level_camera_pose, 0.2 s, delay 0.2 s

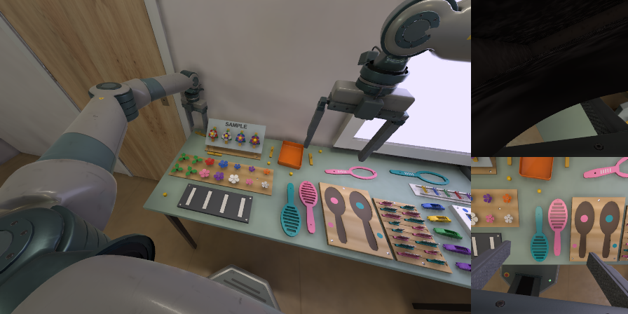R 267 301 304, 0 100 0, 93 0 -36, 128. L -209 546 731, 0 100 0, 89 0 -47, 90. Base. Camera 597, 0 74 67, 100 0 0
R567575326500600500593500464128 L448637433500600500589500453090 B500500500

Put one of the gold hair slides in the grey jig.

L448642433500600500589500453090
